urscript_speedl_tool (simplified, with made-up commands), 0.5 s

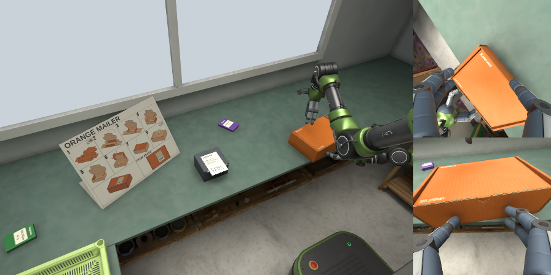R 612 845 814, -42 49 76, 88 0 48, 79, tips 0 -48 145, 12 48 146, -12 48 146. L 485 735 927, -11 94 -33, 24 34 91, 98, tips 0 58 145, 12 -57 147, -12 -57 147. Base. Camera 1685, 0 68 73, 100 0 0

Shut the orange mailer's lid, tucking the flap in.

right: speedl(in_tool([0.026, -0.021, 0.044, -0.19, 0.01, 0.12]), a=5)
right: rq_move(94)
right: set_thumb([0.000, -0.002, 0.000])
right: set_index([0.000, 0.000, 0.000])
right: set_middle([0.000, 0.000, 0.000])
left: speedl(in_tool([0.000, 0.000, 0.000, 0.00, 0.00, 0.00]), a=5)
left: rq_move(55)
left: set_thumb([0.000, 0.000, 0.000])
left: set_index([0.000, 0.000, 0.000])
left: set_middle([0.000, 0.000, 0.000])
set_base([0.000, 0.000, 0.000])
